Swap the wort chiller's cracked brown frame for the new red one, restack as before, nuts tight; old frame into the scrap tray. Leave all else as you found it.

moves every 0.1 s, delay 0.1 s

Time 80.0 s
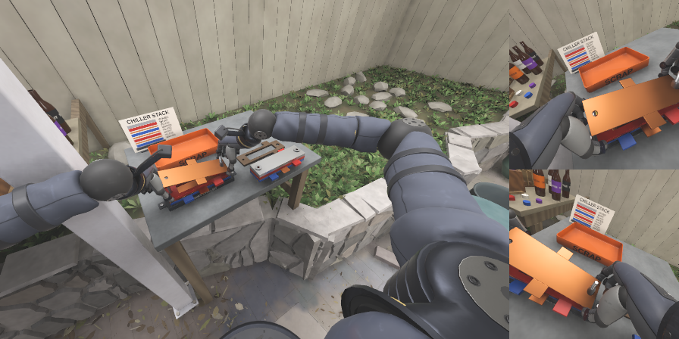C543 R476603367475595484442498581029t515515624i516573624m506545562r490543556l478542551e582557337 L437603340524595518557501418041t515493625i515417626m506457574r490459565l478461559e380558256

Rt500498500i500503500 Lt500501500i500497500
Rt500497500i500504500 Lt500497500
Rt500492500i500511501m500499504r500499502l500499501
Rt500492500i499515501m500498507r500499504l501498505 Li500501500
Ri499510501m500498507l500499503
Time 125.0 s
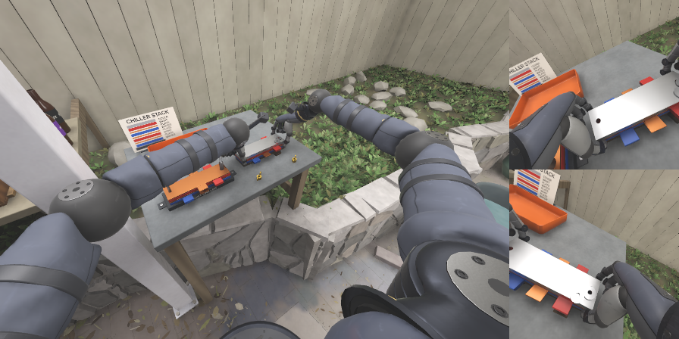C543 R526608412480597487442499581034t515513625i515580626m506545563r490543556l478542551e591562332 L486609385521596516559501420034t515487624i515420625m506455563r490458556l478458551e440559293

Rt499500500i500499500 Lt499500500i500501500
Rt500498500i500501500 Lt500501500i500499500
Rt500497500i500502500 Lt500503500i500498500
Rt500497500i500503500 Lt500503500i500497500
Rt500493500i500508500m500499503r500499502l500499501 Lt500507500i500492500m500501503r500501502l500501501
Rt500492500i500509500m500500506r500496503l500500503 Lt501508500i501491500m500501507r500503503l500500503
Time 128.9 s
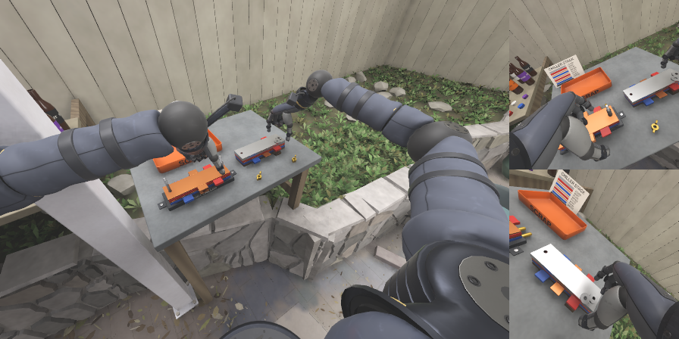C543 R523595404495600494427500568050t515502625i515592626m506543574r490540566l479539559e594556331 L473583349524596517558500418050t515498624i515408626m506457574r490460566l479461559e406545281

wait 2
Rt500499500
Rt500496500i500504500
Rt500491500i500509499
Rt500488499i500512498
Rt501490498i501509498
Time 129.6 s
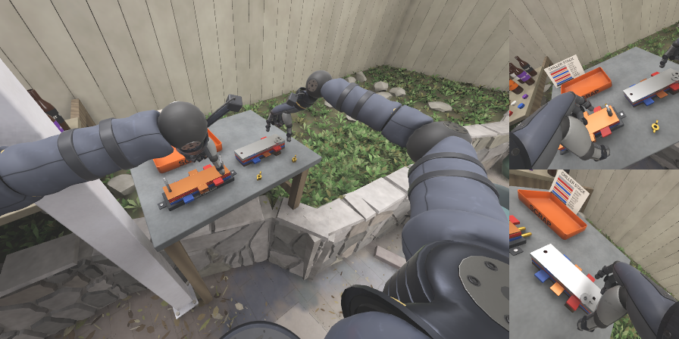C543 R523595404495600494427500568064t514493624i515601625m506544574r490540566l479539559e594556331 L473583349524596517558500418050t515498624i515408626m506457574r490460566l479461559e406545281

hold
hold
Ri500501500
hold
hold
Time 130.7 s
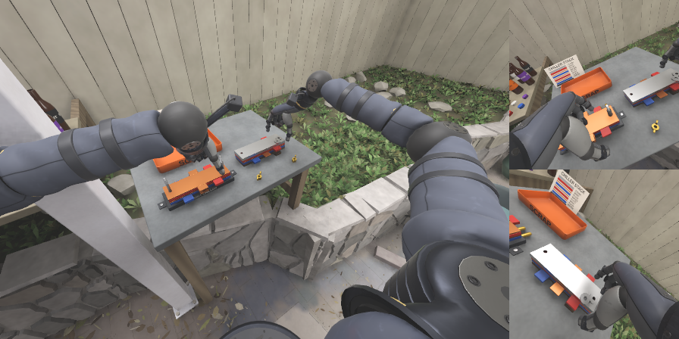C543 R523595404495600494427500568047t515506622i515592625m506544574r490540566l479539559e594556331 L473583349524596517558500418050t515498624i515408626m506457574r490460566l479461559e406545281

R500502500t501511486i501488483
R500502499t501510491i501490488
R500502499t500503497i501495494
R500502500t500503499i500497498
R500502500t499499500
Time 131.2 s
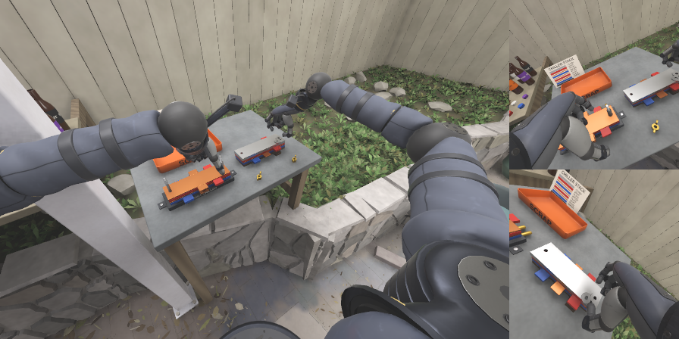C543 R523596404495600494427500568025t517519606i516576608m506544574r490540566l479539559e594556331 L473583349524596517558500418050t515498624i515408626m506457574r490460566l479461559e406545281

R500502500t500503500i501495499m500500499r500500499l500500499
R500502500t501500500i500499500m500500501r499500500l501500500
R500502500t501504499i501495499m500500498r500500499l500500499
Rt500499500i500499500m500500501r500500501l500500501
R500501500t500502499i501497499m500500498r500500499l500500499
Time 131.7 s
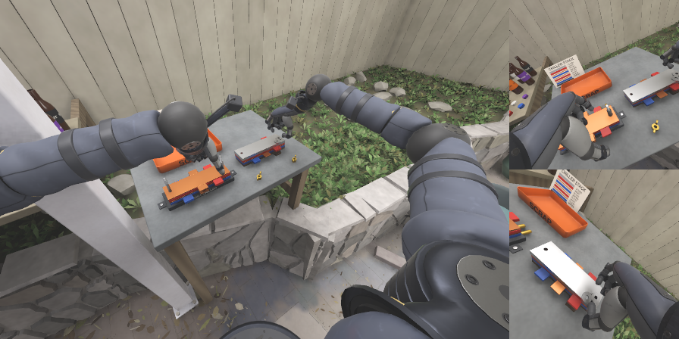C543 R523597404495600494427500568020t517522606i517571607m506544573r490540565l479539559e594557331 L473583349524596517558500418050t515498624i515408626m506457574r490460566l479461559e406545281

R500502500t500499501i500503501m500500501r500500501l500500501
R500502500i499503501
R500502499
R500504499t500499500
R500506500
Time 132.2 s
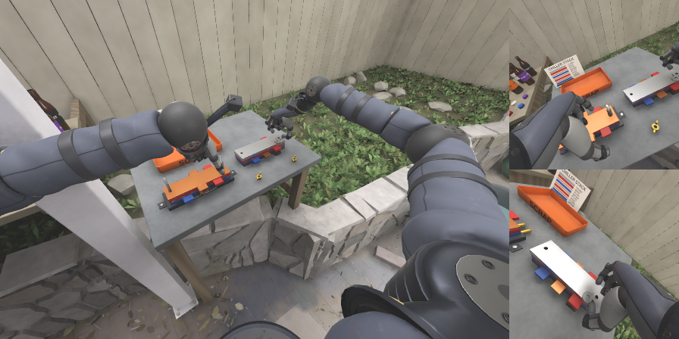C543 R523599404495600494427500568022t517521607i516573608m506543574r490540566l478539560e594557331 L473583349524596517558500418050t515498624i515408626m506457574r490460566l479461559e406545281

R500507500
R500506500
hold
R500501500
hold
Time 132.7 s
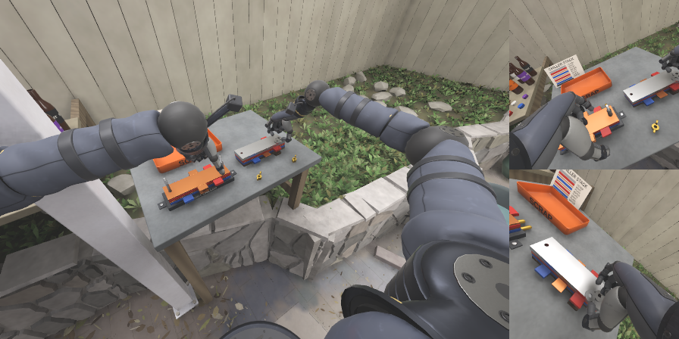C543 R523601404495600494427500568022t517521607i516573608m506543574r490540566l478539560e594558331 L473583349524596517558500418050t515498624i515408626m506457574r490460566l479461559e406545281

hold
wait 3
R499505499
R499511499
R500511499
R500507500
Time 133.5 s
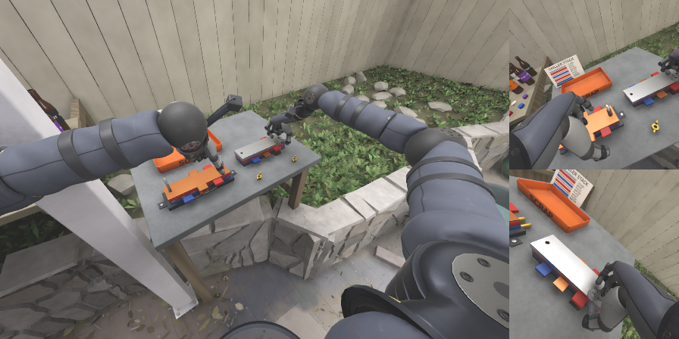C543 R523605404495600494427500568022t517521607i516573608m506543574r490540566l478539560e594559330 L473583349524596517558500418050t515498624i515408626m506457574r490460566l479461559e406545281

R500503500
hold
hold
Rt501509500i501492500
Rt501512500i502488501
Ri501488501
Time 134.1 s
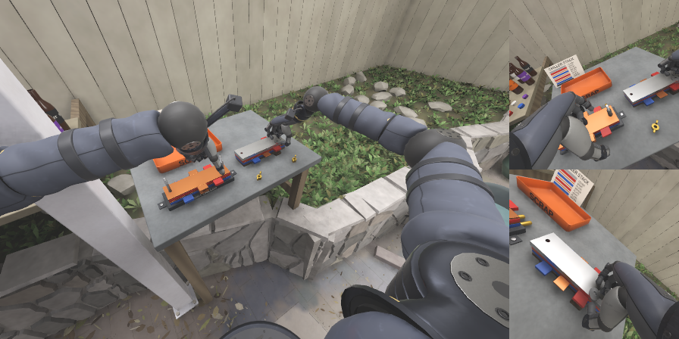C543 R523606404495600494427500568016t517525607i517569608m506543574r490540566l478539560e594559331 L473583349524596517558500418050t515498624i515408626m506457574r490460566l479461559e406545281

Rt500506500i500495500
Rt499496499i500499498
Rt499496498i501496497m500500498r500500498l501500498
Rt500497498m500500497r500500497
Rt501501499i501495499m500500497r500500497l501501497
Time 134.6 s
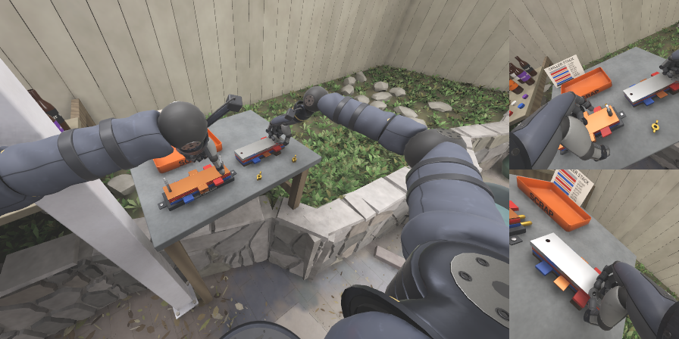C543 R523606404495600494427500568011t517526606i518562607m506543573r490540565l479539559e594559330 L473583349524596517558500418050t515498624i515408626m506457574r490460566l479461559e406545281

Rt500503500m500500497r500500497
Rm500500497r500500497l500500498
Rt499503499i500496499m500500497r500500497l500500498
R500500500m500500497r500500497l500500498
R500499500i501495498m500500497l500501498
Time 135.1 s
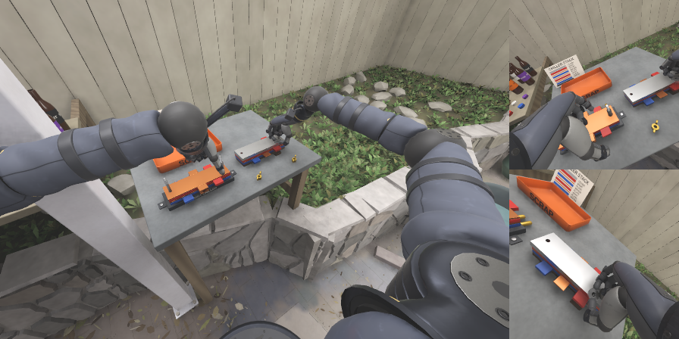C543 R523605404495600494427500568009t518528606i518561608m506544568r490540561l479540555e594559331 L473583349524596517558500418050t515498624i515408626m506457574r490460566l479461559e406545281

R500497500r500501498l500501498
R500495500
Rm500501499l500501499
R500498500r499501499
hold
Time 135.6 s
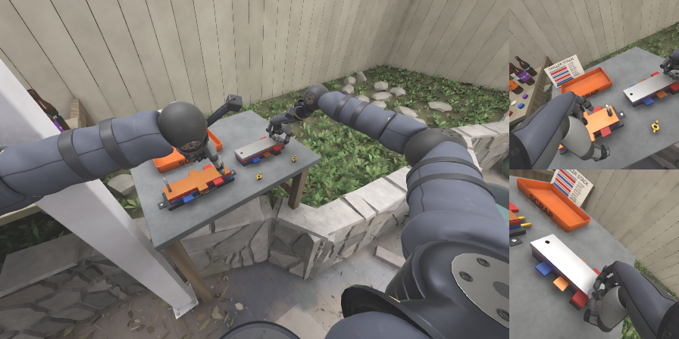C543 R523604404495600494427500568009t517528607i518561608m506544565r490541558l478541553e594559331 L473583349524596517558500418050t515498624i515408626m506457574r490460566l479461559e406545281

hold
hold
hold
R492498497
R484496495e495496503
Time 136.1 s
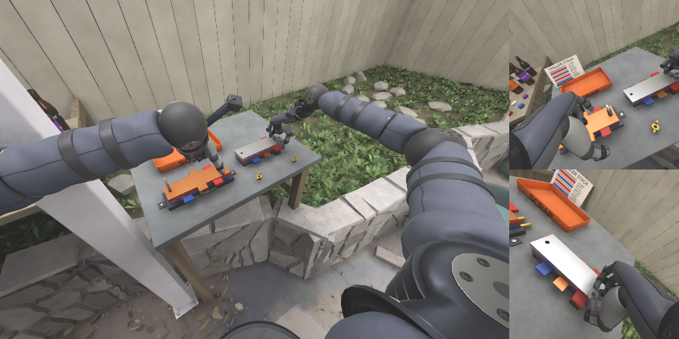C543 R523604404495600494427500568009t517528607i518561608m506544565r490542558l478541552e594559331 L473583349524596517558500418050t515498624i515408626m506457574r490460566l479461559e406545281

R478495492e493494505
R475496490 L500500500
R473497488
R471498487
R470499486
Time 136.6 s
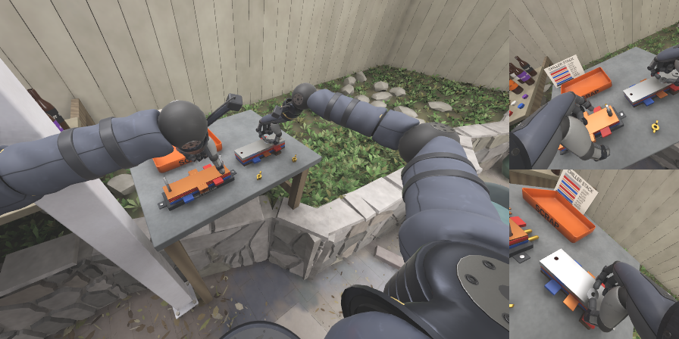C543 R510602399495600494427500568009t517528607i518561608m506544565r490542558l478541552e589557333 L473582349524596517558500418050t515498624i515408626m506457574r490460566l479461559e406545281

R471500486
R474501486
R478503487
R483504489
R487503491
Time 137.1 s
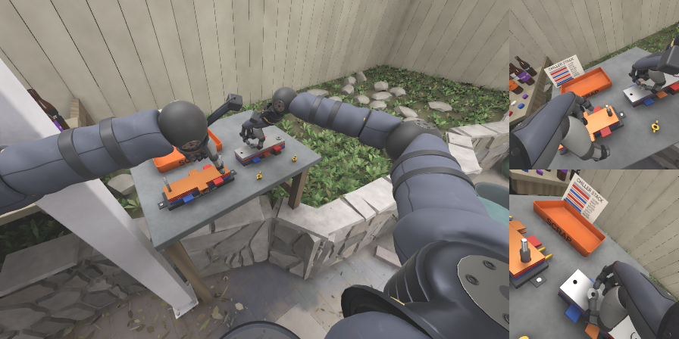C543 R496602392495600494427500568009t517528607i518561608m506544565r490542558l478541552e584558336 L473582349524596517558500418050t515498624i515408626m506457574r490460566l479461559e406545281

R493502494
hold
R500500500
hold
hold
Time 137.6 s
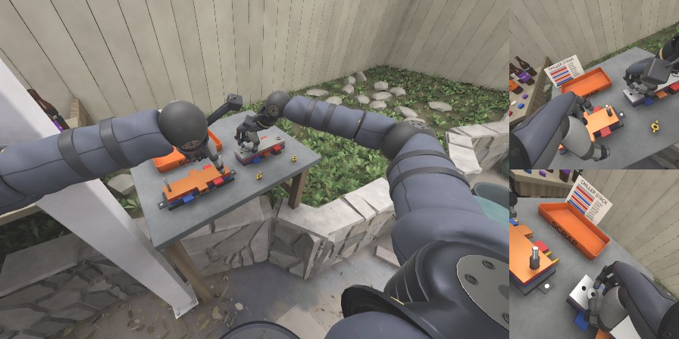C543 R493603390495600494427500568009t517528607i518561608m506544565r490542558l478541552e583558336 L473582349524596517558500418050t515498624i515408626m506457574r490460566l479461559e406545281

hold
hold
R496500497
R492501495
R490502494e495498502
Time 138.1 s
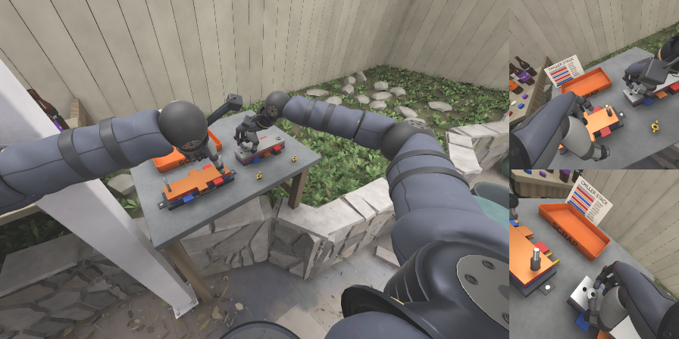C543 R492603389495600494427500568009t517528607i518561608m506544565r490542558l478541552e583558337 L473582349524596517558500418050t515498624i515408626m506457574r490460566l479461559e406545281

R491502495e497497501
R494503496
R497504498
hold
hold
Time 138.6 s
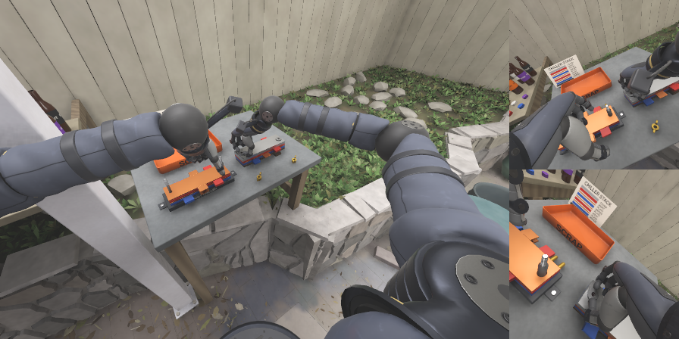C543 R489606387495600494427500568009t517528607i518561608m506544565r490542558l478541552e581559337 L473584349524596517558500418050t515498624i515408626m506457574r490460566l479461559e406546281

hold
hold
Rt500501499i501495497r500501500
hold
hold
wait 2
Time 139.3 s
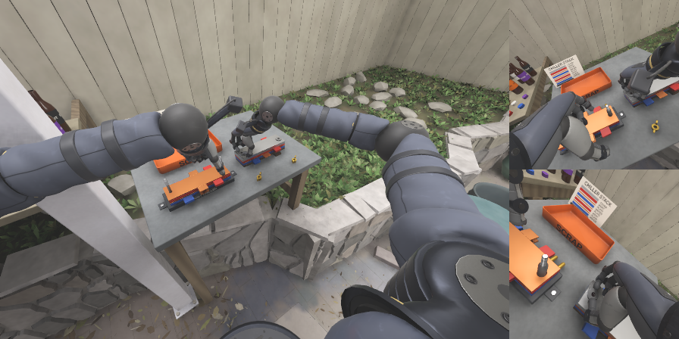C543 R489606387495600494427500568010t517528607i519561608m506544565r490542558l478541552e581559337 L473583349524596517558500418050t515498624i515408626m506457574r490460566l479461559e406546281

R501500499
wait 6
R499500500
hold
hold
hold
hold
hold
Rt500501500i500497499
Rt500501500i500499500
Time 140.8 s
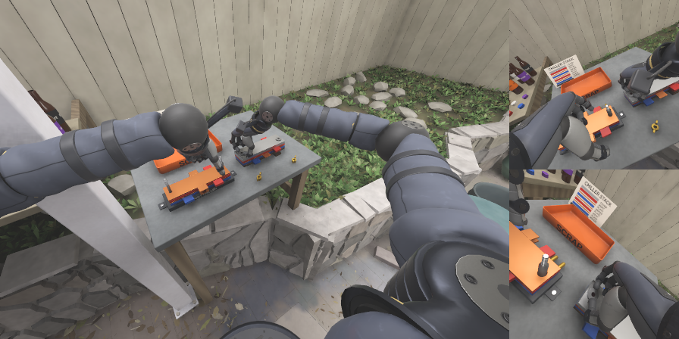C543 R489606387495600494427500568010t517528607i519561607m506544565r490542558l478541552e581559337 L473583349524596517558500418050t515498624i515408626m506457574r490460566l479461559e406546281

Rt500498500i500502500
Rt500496501i500503500
Rt500495500i500505500
Rt499494499i499510500m500499505r500500502l501498503
Rt499497499i498508500m500499507r501497504l500499503
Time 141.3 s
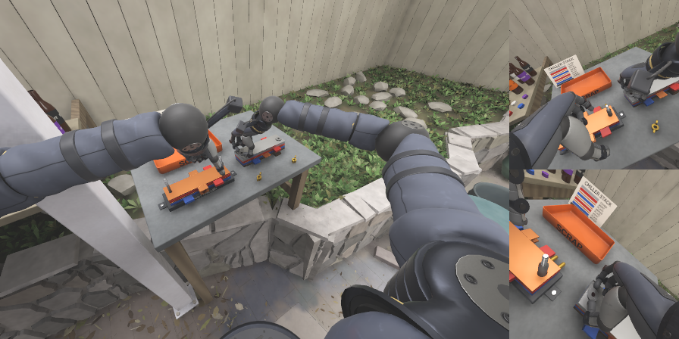C543 R489606387495600494427500568016t517523607i518565608m506544565r490542558l478541552e581559337 L473583349524596517558500418050t515498624i515408626m506457574r490460566l479461559e406546281

Rm500499507r500497504
Ri499502500m500500504r500498504l500500502
Rm500500503r500500502
Rr500500502l500500502
Rr500500502
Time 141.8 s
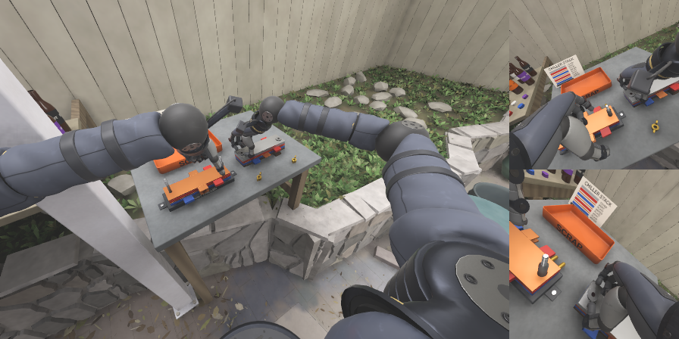C543 R489606387495600494427500568022t516521606i517573608m506543574r490539564l478540557e581559337 L473583349524596517558500418050t515498624i515408626m506457574r490460566l479461559e406546281

Rl500500502
hold
Rr500501501l501499502
hold
R500495500
R501488500
R509486505500502500500
R522490514500504500500
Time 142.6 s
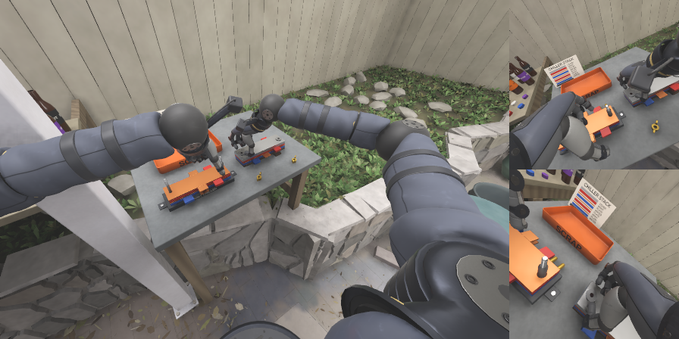C543 R489603387495600494427500568022t516521606i517573608m506543574r490540566l479539560e582557337 L473583349524596517558500418050t515498624i515408626m506457574r490460566l479461559e406546281

R533496521500505500500
R539499524500506500500
R541500525500507500500
R541500525500507500500e514497493
R540500525500507500500
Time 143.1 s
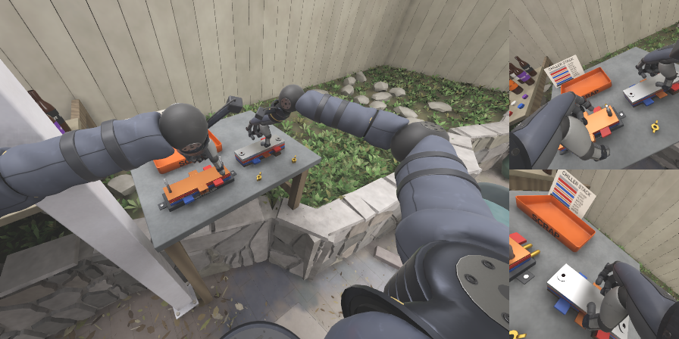C543 R508601399494600494435500576022t516521606i517573608m506543574r490540566l479539560e590557333 L473583349524596517558500418050t515498624i515408626m506457574r490460566l479461559e406546281

R538500524500507500500
R531502519500505500500
R520505513500503500500
R510505507500502500500
hold
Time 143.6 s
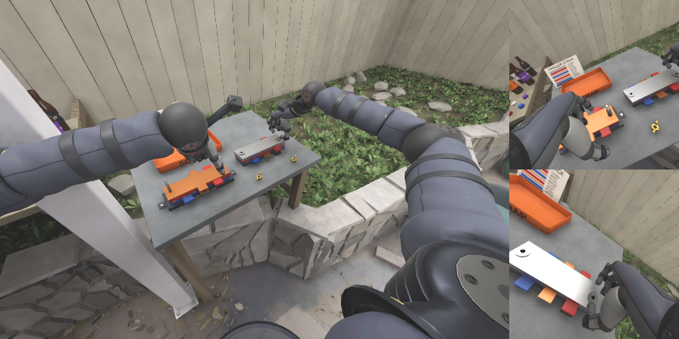C543 R524602409493600495442500581022t516521606i517573608m506543574r490540566l479539560e593557331 L473583349524596517558500418050t515498624i515408626m506457574r490460566l479461559e406545281

R501500500
hold
hold
hold
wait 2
R499504499
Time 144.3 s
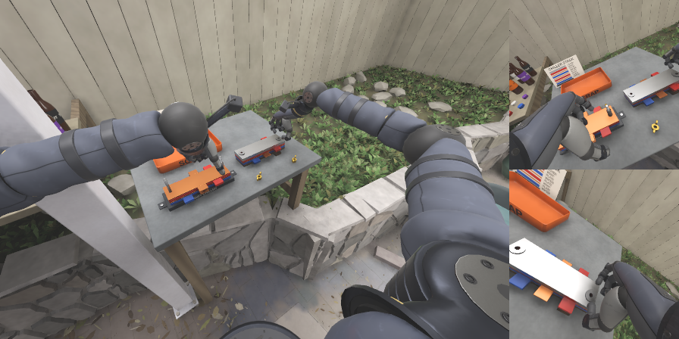C543 R525602410493600495442500582022t516521606i517573608m506543574r490540566l479539560e593557331 L473583349524596517558500418050t515498624i515408626m506457574r490460566l479461559e406545281

R499509499
R500509500
R500506500
R500503500
hold
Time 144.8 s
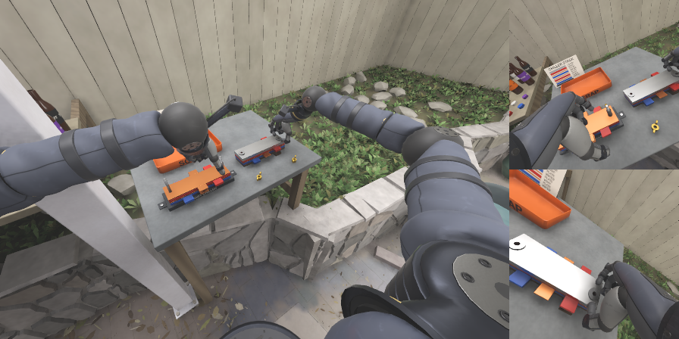C543 R524606410493600495442500582022t516521606i517572608m506543574r490540566l479539560e593559331 L473583349524596517558500418050t515498624i515408626m506457574r490460566l479461559e406545281

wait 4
R501501500
hold
hold
hold
Rt501509500i501492500
Rt501512500i501488500
Ri501489500
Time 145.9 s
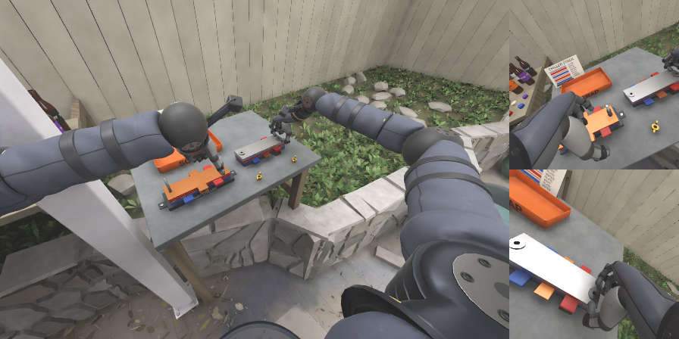C543 R525606410493600495442500582011t517528606i517565608m506543574r490540566l479539560e593559331 L473583349524596517558500418050t515498624i515408626m506457574r490460566l479461559e406545281

Rt500506500i500495500
Rt499495499i500499499
Rt500497498i501496497m500500497r500500497l500500497
Rl501500497
Rt501503499i501496499m500500497r500500497
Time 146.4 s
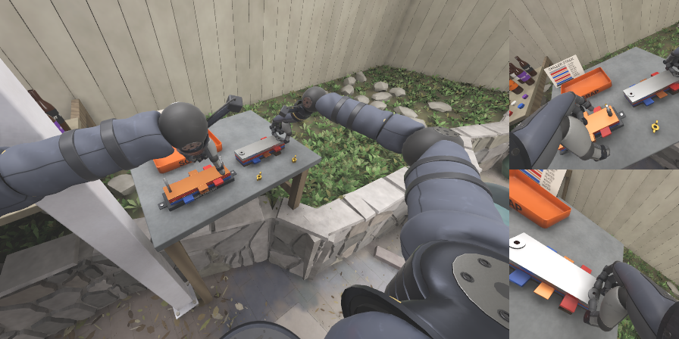C543 R525606410493600495442500582011t517526605i518562606m506543572r490540564l479539557e593559331 L473583349524596517558500418050t515498624i515408626m506457574r490460566l479461559e406545281

Rm500500497r500500497l501500498
Rm500500497l500500498
Rt500501499m500500497r500500497l500500498
R499500500m500500497l500500498
Rm500500497r500501498l500501498
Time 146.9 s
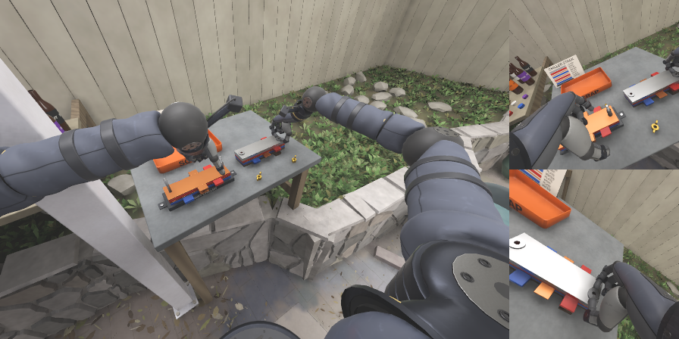C543 R525606410493600495442500582010t518528606i518562607m507543567r490540560l479539554e593559331 L473583349524596517558500418050t515498624i515408626m506457574r490460566l479461559e406545281

R499499501
R498499502t500502499i500497499m500501498r500501499l500501499
R498499503
R498500503r499501499l500501499
R499500502
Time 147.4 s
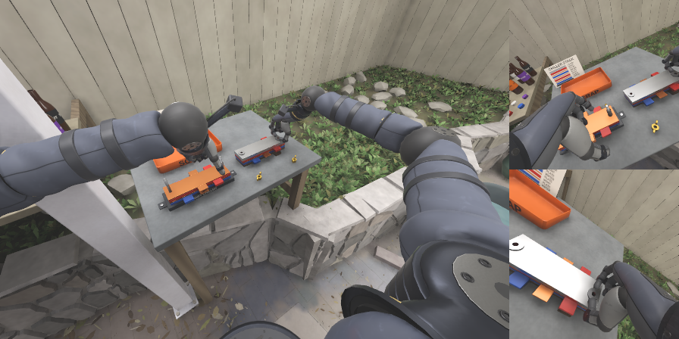C543 R524606411493600495442500582010t518528606i518562608m507544564r490541558l478541553e592559332 L473583349524596517558500418050t515498624i515408626m506457574r490460566l479461559e406545281

R499500501
hold
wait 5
R500499500
R500498500
R499497502
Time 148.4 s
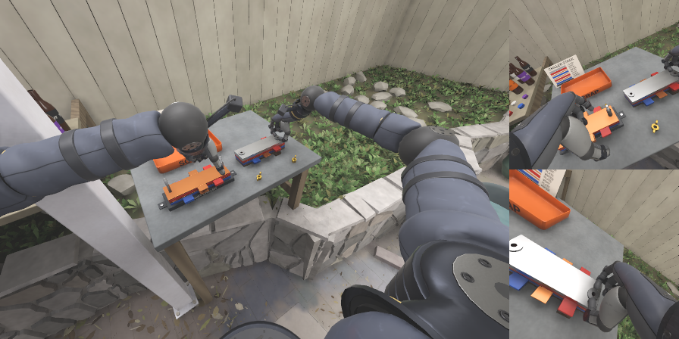C543 R524605411493600495442500582009t518528606i518562607m507544564r490542558l478541552e592559332 L473583349524596517558500418050t515498624i515408626m506457574r490460566l479461559e406545281

R499498503t499502499i501496499r500501500
R499500502t499501500i500497500m500500501l501499501
R499501501m500500502r500500501
R500502501m500500503r500499502l500499502
hold
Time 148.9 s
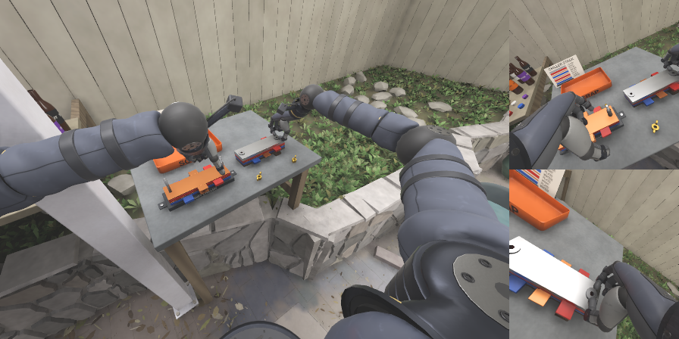C543 R523605412493600495442500582009t518529607i518561608m507544566r490542559l479540553e591559333 L473583349524596517558500418050t515498624i515408626m506457574r490460566l479461559e406545281

hold
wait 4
R500501500i500499499
Rt500501500i500499500
Rt500498500i500502500
Rt500496501i500503500
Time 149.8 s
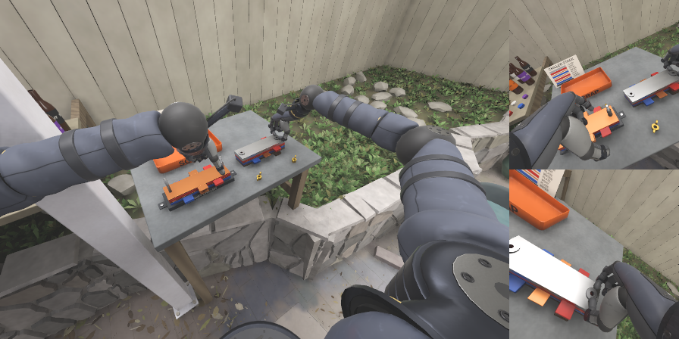C543 R523605412493600495442500582009t517529607i518561608m507544567r490541560l478540554e591559333 L473583349524596517558500418050t515498624i515408626m506457574r490460566l479461559e406545281

Rt499495500i499505500
Ri499507500m500500502r500500502l500500502
Ri499505500m500499504r500499503l501499503
Rt501501500m500499505r500498503l501499504
Rt501501500m500500504r500499503
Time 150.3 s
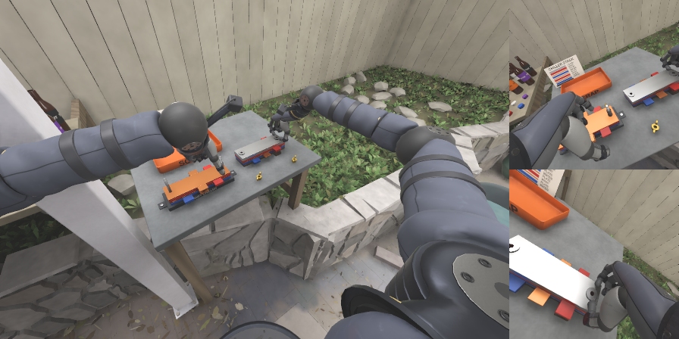C543 R523606412493600495442500582017t516524607i517569608m507544570r490541562l478539557e591559333 L473583349524596517558500418050t515498624i515408626m506457574r490460566l479461559e406545281

Rt500501500
R499500499502500500500r500500502l500500501
R497500498505500499500m500500501r500500502
R497500498505500499500
R498500498
